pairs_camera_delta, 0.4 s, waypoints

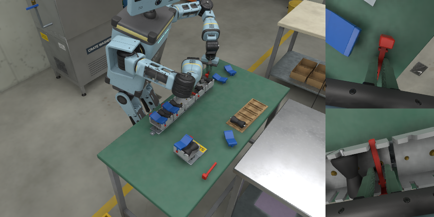R 175 -105 1670, 2 71 70, -65 54 -53, 21. L 320 -253 1887, 2 72 69, -92 -26 30, 9. Base. Camera 1150, -3 -72 -69

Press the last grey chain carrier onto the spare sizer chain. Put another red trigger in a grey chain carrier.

R: position x=+0 y=-7 z=-7 | L: position x=-1 y=-5 z=-8 rotation rx=+0.0 ry=+0.7 rz=+0.7 grip=-9 | base forward=+0 left=+0 turn_left=+0.0
